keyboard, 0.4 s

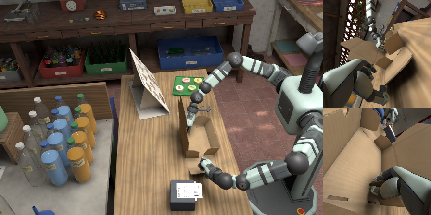R 94 1234 1209, -15 99 4, -39 -2 -92, 0, tips 13 33 103, 18 43 104, 3 42 104, -10 41 101. L 144 1189 896, -34 88 35, 28 45 -85, 26, tips 14 -13 90, 13 -66 92, 5 -37 63, -9 -33 56. Base. Camera 2069, -3 65 76, 100 5 0

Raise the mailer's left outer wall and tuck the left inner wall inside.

L> a1 f29 s1
